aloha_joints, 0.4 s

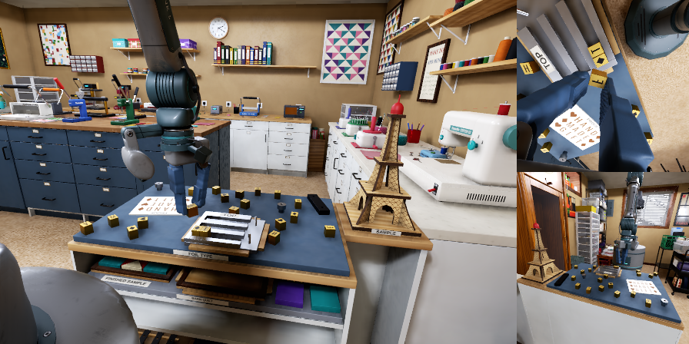R joints -12 26 128 -3 24 -45, 444 85 90, 3 -1 -100, -87 50 -4, 21. Torso joints 206. Base. Camera 11 -259 340, 89 35 -30, 38 -92 3
[-0.215, 0.454, 2.238, -0.051, 0.416, -0.788, 0.24, 0.206, 0.000, 0.000, 0.000]

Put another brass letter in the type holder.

[-0.175, 0.462, 2.219, -0.132, 0.447, 0.030, 0.22, 0.206, 0.000, 0.000, 0.000]
